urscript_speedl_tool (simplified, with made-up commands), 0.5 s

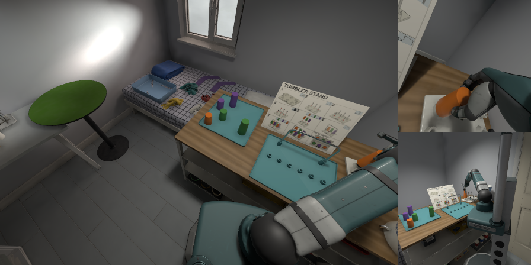R 874 618 332, 2 100 -1, 90 -1 43, 42, tips 16 17 125, 24 75 125, 6 74 125. Base. Camera 765, 0 79 61, 100 0 0

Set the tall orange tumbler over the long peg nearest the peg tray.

speedl(in_tool([0.001, -0.001, 0.057, 0.00, 0.00, 0.00]), a=5)
rq_move(182)
set_thumb([0.000, 0.000, 0.000])
set_index([0.000, 0.000, 0.000])
set_middle([0.000, 0.000, 0.000])
set_base([0.000, 0.000, 0.000])
